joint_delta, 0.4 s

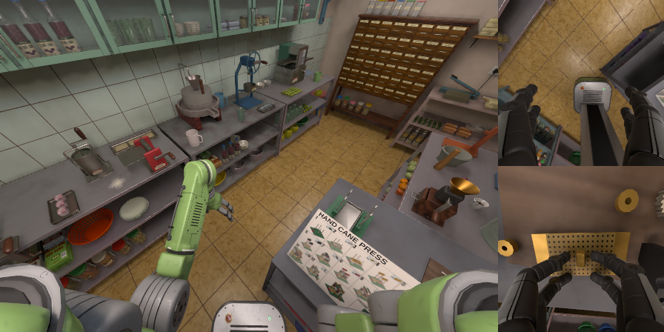R joints 102 -8 66 26 32 -103 57, -9 -628 36, 0 1 -100, -60 -80 -1, 29, tips 18 -23 147, 18 22 146, -18 22 146, -18 -23 146. L joints -8 -36 94 55 119 149 -143, 434 148 214, 0 0 -100, 0 -100 0, 126, tips 18 74 147, 18 -74 147, -18 -74 147, -18 74 147. Torso joints 808. Base. Camera 111 -1 836, 69 1 -72, 1 -100 0

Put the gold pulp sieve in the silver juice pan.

R500503493500496509497499t500500499i500500500m500499500r500501500 B500500500
